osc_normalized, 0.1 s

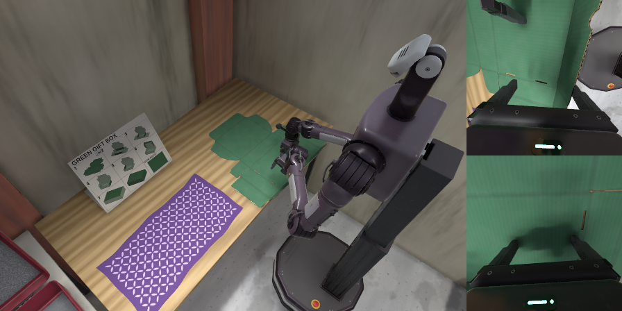R 455 -208 798, 1 0 -100, 0 -100 0, 110. L 375 -19 860, 25 0 -97, -97 3 -25, 110. Base. Camera 18 829 2073, 39 -50 -77, -77 -63 1

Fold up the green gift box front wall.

[0.000, 0.000, 0.000, 0.000, 0.000, 0.000, -1.00, 0.038, 0.000, -0.015, 0.000, 0.066, 0.000, -1.00, 0.000, 0.000, 0.000]
